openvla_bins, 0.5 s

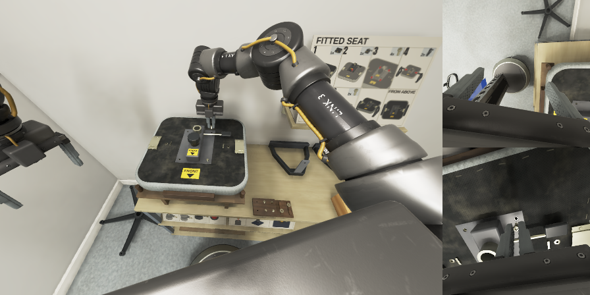R -47 -106 694, 0 64 77, 100 5 -4, 10. L -388 71 332, -9 74 66, 33 -61 72, 110. Base. Head -15 50. Camera 753, 0 -64 -77

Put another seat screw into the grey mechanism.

128 132 133 128 128 128 0 128 128 128 128 128 128 255 128 128 128 128 128
